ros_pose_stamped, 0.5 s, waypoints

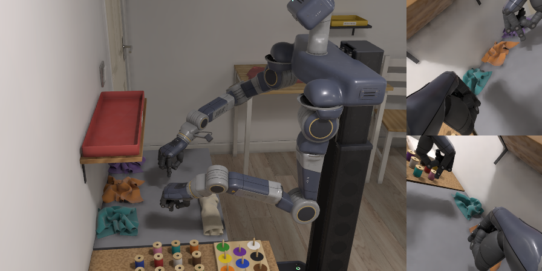R 515 -97 95, 21 17 -96, 74 61 27, 0, tips 21 44 80, 17 47 124, 6 44 75, -10 40 66, -22 38 60. L 510 124 94, 25 -13 -96, -84 46 -28, 0, tips 22 -44 80, 17 -47 124, 6 -44 74, -10 -40 67, -22 -39 60. Base. Camera 508 1289 942, -8 -89 -44, -100 9 0
right_pose: {position: {x: 0.5148, y: -0.0968, z: 0.0946}, orientation: {x: 0.421, y: 0.897, z: 0.125, w: 0.058}}
right_gripper: {position: 0.0000}
right_thumb: {thumb_x: 0.0212, thumb_y: 0.0438, thumb_z: 0.0803}
right_index: {index_x: 0.0173, index_y: 0.0468, index_z: 0.1242}
right_middle: {middle_x: 0.0062, middle_y: 0.0438, middle_z: 0.0746}
right_ring: {ring_x: -0.0099, ring_y: 0.0399, ring_z: 0.0664}
right_little: {little_x: -0.0222, little_y: 0.0385, little_z: 0.0600}
left_pose: {position: {x: 0.5101, y: 0.1243, z: 0.0941}, orientation: {x: -0.507, y: 0.850, z: -0.123, w: 0.074}}
left_gripper: {position: 0.0000}
left_thumb: {thumb_x: 0.0217, thumb_y: -0.0436, thumb_z: 0.0804}
left_index: {index_x: 0.0174, index_y: -0.0467, index_z: 0.1242}
left_middle: {middle_x: 0.0060, middle_y: -0.0439, middle_z: 0.0743}
left_ring: {ring_x: -0.0102, ring_y: -0.0404, ring_z: 0.0665}
left_little: {little_x: -0.0223, little_y: -0.0387, little_z: 0.0600}
base: {forward: 0.0000, left: 0.0000, turn_left: 0.000}

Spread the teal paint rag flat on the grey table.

right_pose: {position: {x: 0.6200, y: -0.0043, z: 0.0611}, orientation: {x: 0.451, y: 0.876, z: 0.153, w: 0.078}}
right_thumb: {thumb_x: 0.0212, thumb_y: 0.0439, thumb_z: 0.0801}
right_index: {index_x: 0.0170, index_y: 0.0479, index_z: 0.1245}
right_middle: {middle_x: 0.0062, middle_y: 0.0438, middle_z: 0.0745}
right_ring: {ring_x: -0.0098, ring_y: 0.0404, ring_z: 0.0667}
right_little: {little_x: -0.0220, little_y: 0.0384, little_z: 0.0602}
left_pose: {position: {x: 0.6113, y: 0.1398, z: 0.0587}, orientation: {x: -0.529, y: 0.830, z: -0.147, w: 0.095}}
left_thumb: {thumb_x: 0.0224, thumb_y: -0.0438, thumb_z: 0.0807}
left_index: {index_x: 0.0175, index_y: -0.0486, index_z: 0.1247}
left_middle: {middle_x: 0.0059, middle_y: -0.0433, middle_z: 0.0751}
left_ring: {ring_x: -0.0102, ring_y: -0.0404, ring_z: 0.0664}
left_little: {little_x: -0.0227, little_y: -0.0386, little_z: 0.0606}
